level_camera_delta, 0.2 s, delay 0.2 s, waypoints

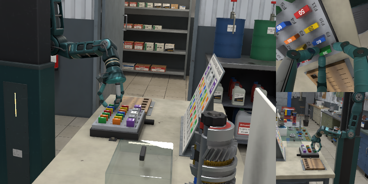R -79 411 1396, 5 100 -4, -41 6 91, 29, tips 0 -16 152, 32 19 152, -14 8 153. Base. Camera 480, 1 25 97, 100 -5 0

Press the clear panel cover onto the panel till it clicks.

R500433500500500500501t500500500i499500500m500500500 B501500500
